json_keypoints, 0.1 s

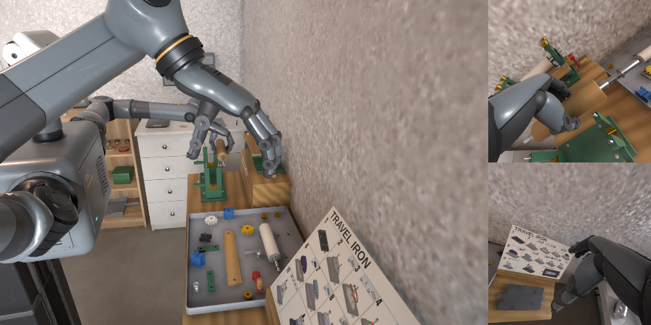R 413 -331 588, 0 0 -100, 91 -42 -1, 96, tips 17 -13 122, 29 106 123, 6 107 125, -18 107 121. L 518 484 236, 0 -1 -100, -100 8 0, 37, tips 17 -20 123, 26 -73 125, 6 -74 124, -15 -75 121. Base. Camera 340 -730 775, 20 88 -44, 97 -22 1
{"right": {"points": [413.6, -331.7, 708.1, 360.5, -306.6, 588.4, 465.6, -355.6, 587.8], "thumb": [16.8, -12.7, 121.9], "index": [29.1, 106.0, 123.5], "middle": [5.6, 107.0, 124.6], "ring": [-18.0, 106.8, 121.1]}, "left": {"points": [517.6, 484.4, 356.0, 489.5, 486.0, 235.9, 546.5, 481.4, 236.1], "thumb": [16.9, -20.2, 123.3], "index": [25.9, -73.4, 124.8], "middle": [5.6, -74.2, 124.3], "ring": [-15.1, -74.6, 120.8]}, "base": [0.0, 0.0, 0.000]}

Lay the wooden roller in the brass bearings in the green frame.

{"right": {"points": [412.8, -331.1, 709.1, 359.9, -306.2, 589.4, 465.0, -355.2, 588.9]}, "left": {"points": [496.4, 533.6, 354.8, 475.7, 535.1, 234.8, 517.4, 531.8, 234.8], "thumb": [18.9, -45.2, 116.4], "index": [24.9, -58.4, 121.6], "middle": [5.6, -67.2, 122.3], "ring": [-15.1, -70.1, 120.2]}}
